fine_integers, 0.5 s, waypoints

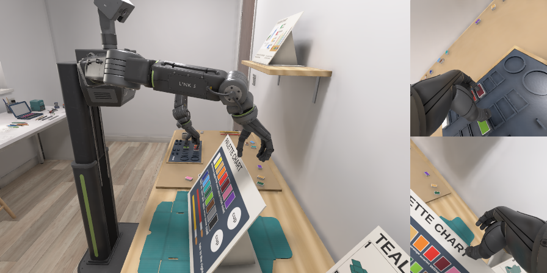R 608 -492 291, -16 1 -99, 97 21 -15, 47, tips 13 9 104, 18 69 105, 3 69 105, -11 69 102, -23 71 91. L 408 114 47, -18 0 -98, -98 -1 18, 29, tips 12 -12 105, 12 -70 106, 5 -37 62, -8 -34 55, -18 -33 50. Base. Camera 478 -1075 563, 0 93 -36, 100 1 3
60834,-49185,29052,-18967,-23398,1419,4663,1261,938,10448,1768,6869,10517,345,6854,10518,-1053,6882,10209,-2305,7081,9150,40766,11419,4701,21308,-21164,-1967,2918,1242,-1152,10460,1214,-6976,10576,517,-3683,6233,-785,-3394,5522,-1776,-3255,4995,0,0,0

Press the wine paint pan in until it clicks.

60886,-49104,29059,-18968,-23397,1434,4647,1248,970,10446,1764,6875,10514,348,6872,10521,-1049,6941,10172,-2275,7033,9139,40656,7638,6560,20445,-22184,-1845,2842,1242,-952,10460,1327,-6565,10573,519,-3669,6172,-787,-3407,5526,-1736,-3252,4935,-6,3,1
